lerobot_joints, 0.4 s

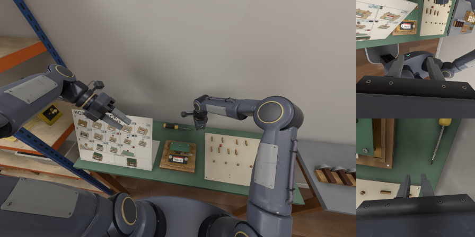R joints -10 56 17 78 -40 56 -61, 555 -29 949, 8 3 -100, 96 27 9, 23. L joints 27 -2 6 98 20 93 -22, 335 260 1209, -2 -66 -75, 0 -75 66, 50. Torso joints 577. Base. Camera 51 12 1590, 66 10 -74, 14 -99 0
{"right_j1.pos": -9.8, "right_j2.pos": 55.6, "right_j3.pos": 16.6, "right_j4.pos": 78.3, "right_j5.pos": -40.3, "right_j6.pos": 56.4, "right_j7.pos": -61.4, "right_grip.pos": 21, "left_j1.pos": 27.0, "left_j2.pos": -2.4, "left_j3.pos": 5.6, "left_j4.pos": 98.5, "left_j5.pos": 19.5, "left_j6.pos": 92.8, "left_j7.pos": -22.3, "left_grip.pos": 45, "t1.pos": 577.2, "forward.pos": 0.0, "left.pos": 0.0, "turn_left.pos": 0.0}

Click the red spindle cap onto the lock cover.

{"right_j1.pos": 2.8, "right_j2.pos": 47.5, "right_j3.pos": 17.9, "right_j4.pos": 89.5, "right_j5.pos": -41.2, "right_j6.pos": 54.4, "right_j7.pos": -78.1, "right_grip.pos": 21, "left_j1.pos": 27.0, "left_j2.pos": -2.4, "left_j3.pos": 5.6, "left_j4.pos": 98.5, "left_j5.pos": 19.5, "left_j6.pos": 92.7, "left_j7.pos": -22.2, "left_grip.pos": 45, "t1.pos": 577.1, "forward.pos": 0.0, "left.pos": 0.0, "turn_left.pos": 0.0}
